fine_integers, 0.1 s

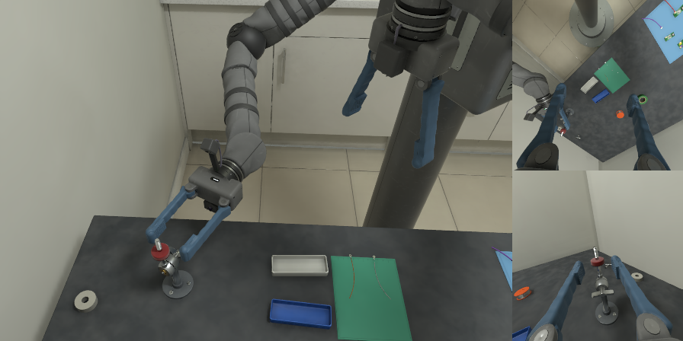R 701 66 937, 86 52 0, 52 -86 0, 56. L 376 177 1130, 0 0 -100, -9 100 0, 124. Camera 770 484 1522, -34 -61 -72, -87 49 0
70068,6609,93724,-19151,-5274,-19141,5605,37619,17669,113004,1477,-31373,17,12400

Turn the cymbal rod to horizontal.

71870,7769,96331,-19210,-5343,-19122,4205,37628,17677,113002,1476,-31375,18,12400
